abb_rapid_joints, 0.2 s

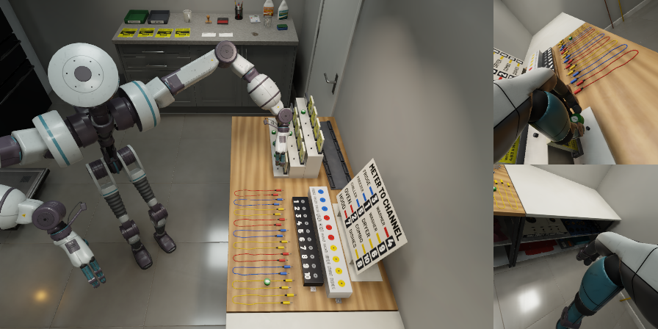R joints -4 115 22 135 64 -52 72, 579 -308 1097, 0 0 -100, 100 0 0, 119, tips 21 -14 152, 30 130 154, 6 130 155. L joints 14 109 -34 86 -7 41 83, 520 718 940, 4 -2 -100, -78 63 -5, 18, tips 21 -38 153, 30 -77 154, 6 -77 155. Torso joints 485. Base. Camera 1318 -200 2194, -52 44 -73, 64 77 1
T_ROB_R: MoveAbsJ [-4.2,115.0,21.5,134.7,63.7,-51.8,72.3], vmax, fine, tool0;
T_ROB_R: g_MoveTo 119.0;
T_ROB_R: Set_thumb [21.3,-13.6,151.9];
T_ROB_R: Set_index [30.0,129.6,153.6];
T_ROB_R: Set_middle [5.7,130.3,154.5];
T_ROB_L: MoveAbsJ [13.8,109.0,-34.4,86.3,-7.2,40.9,82.5], vmax, fine, tool0;
T_ROB_L: g_MoveTo 18.4;
T_ROB_L: Set_thumb [21.2,-38.4,153.1];
T_ROB_L: Set_index [30.2,-77.3,154.4];
T_ROB_L: Set_middle [6.1,-77.0,154.6];
Set_torso [484.9];
Set_base [0.0,0.0,0.0];

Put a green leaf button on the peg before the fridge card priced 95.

T_ROB_R: MoveAbsJ [-4.4,115.1,21.6,134.6,63.7,-51.7,72.3], vmax, fine, tool0;
T_ROB_L: MoveAbsJ [13.8,109.0,-34.5,86.4,-7.2,40.6,82.6], vmax, fine, tool0;
T_ROB_L: g_MoveTo 3.9;
T_ROB_L: Set_thumb [22.2,-48.4,150.1];
T_ROB_L: Set_index [29.2,-71.3,152.4];
T_ROB_L: Set_middle [6.1,-73.0,152.6];
Set_base [-0.1,-0.1,0.0];
